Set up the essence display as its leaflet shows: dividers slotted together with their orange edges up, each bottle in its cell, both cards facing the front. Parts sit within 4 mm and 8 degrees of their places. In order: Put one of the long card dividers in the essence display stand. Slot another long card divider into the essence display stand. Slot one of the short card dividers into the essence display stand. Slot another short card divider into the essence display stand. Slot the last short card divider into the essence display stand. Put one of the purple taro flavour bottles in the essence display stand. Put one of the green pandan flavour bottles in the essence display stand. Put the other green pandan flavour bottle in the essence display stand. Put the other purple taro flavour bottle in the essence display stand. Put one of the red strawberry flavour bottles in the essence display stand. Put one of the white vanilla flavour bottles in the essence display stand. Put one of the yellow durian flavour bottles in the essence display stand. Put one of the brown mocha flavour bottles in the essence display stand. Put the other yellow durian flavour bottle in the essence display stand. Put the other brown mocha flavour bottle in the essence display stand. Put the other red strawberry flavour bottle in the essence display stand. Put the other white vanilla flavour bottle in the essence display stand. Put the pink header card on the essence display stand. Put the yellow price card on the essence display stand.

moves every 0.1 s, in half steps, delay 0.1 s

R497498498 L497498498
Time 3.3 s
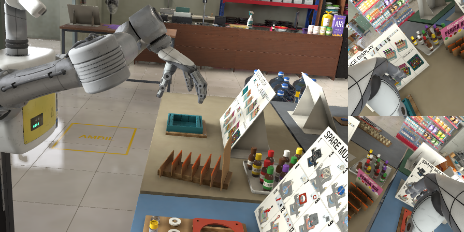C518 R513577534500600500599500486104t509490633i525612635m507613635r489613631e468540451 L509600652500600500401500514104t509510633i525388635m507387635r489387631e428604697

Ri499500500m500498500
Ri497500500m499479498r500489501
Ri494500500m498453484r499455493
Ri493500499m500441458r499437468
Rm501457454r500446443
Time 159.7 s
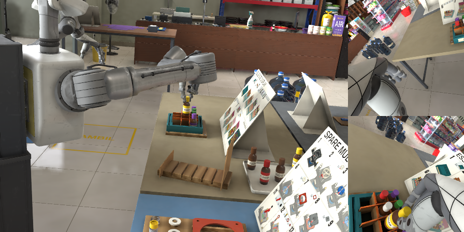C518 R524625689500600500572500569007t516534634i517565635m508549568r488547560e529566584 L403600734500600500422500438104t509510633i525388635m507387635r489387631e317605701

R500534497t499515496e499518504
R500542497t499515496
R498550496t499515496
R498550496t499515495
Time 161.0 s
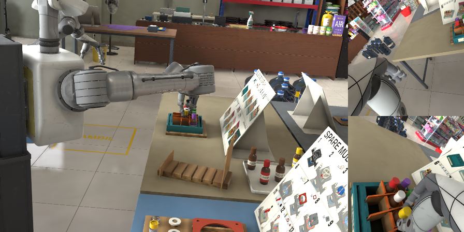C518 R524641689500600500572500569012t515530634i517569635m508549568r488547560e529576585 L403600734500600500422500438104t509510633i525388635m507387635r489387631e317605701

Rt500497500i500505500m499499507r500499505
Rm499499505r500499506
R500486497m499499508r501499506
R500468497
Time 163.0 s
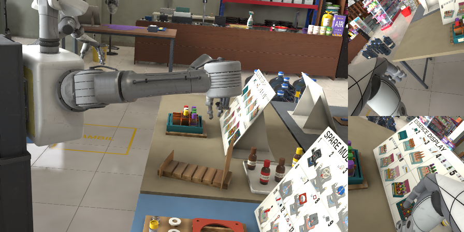C518 R554620622499600501575500566017t515527634i517574636m507547580r489544571e540559515 L403600734500600500422500438104t509510633i525388635m507387635r489387631e317605701

R578508413500502500500e480494426
R581510416498504499500
R585514421
R586522426500502500500
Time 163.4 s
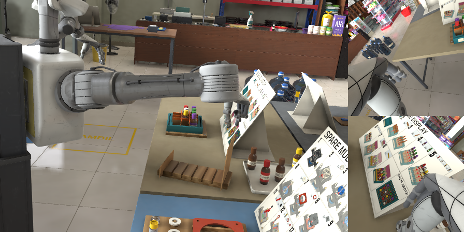C518 R571622605499600500576501564017t515527634i517574636m507547580r489544571e535558501 L403599734500600500422500438104t509510633i525388635m507387635r489387631e318605701

R580528437
R572534449500502500500
R550538465
R529538481
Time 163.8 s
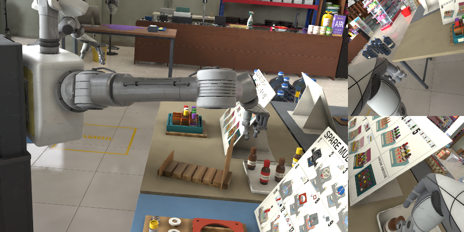C518 R585629595499600500577501564017t515527634i517574636m507547580r489544571e534561496 L403599734500600500422500438104t509510633i525388635m507387635r489387631e318605701

R510526493501502498500
R502510497
hold
hold
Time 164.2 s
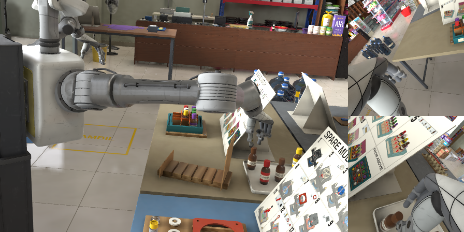C518 R587633594499600500578501563017t515527634i517574636m507547580r489544571e534563496 L403599734500600500422500438104t509510633i525388635m507387635r489387631e318605701

hold
hold
hold
R497498500
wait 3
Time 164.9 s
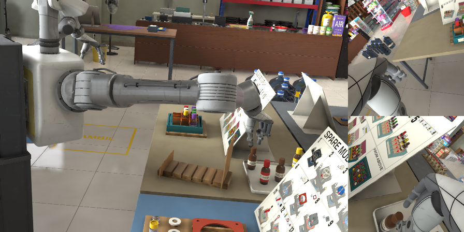C518 R587633594499600500578500563017t515527634i517574636m507547580r489544571e534563496 L403599734500600500422500438104t509510633i525388635m507387635r489387631e318605701

R498518499e504504508
R497534498500500497500t500502500i499498500e506512509
R498542496t501505500i500495500
R500536497
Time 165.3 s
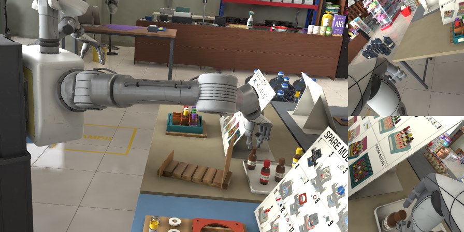C518 R587638594500600500578500563014t515529634i516572636m507547580r489544571e535565497 L403600734500600500422500438104t509510633i525388635m507387635r489387631e317605701

R500524497t501504500i501494500
R498508499t500504500i500494500
Rt501504500i500494500
R498494499t500501500i500498500
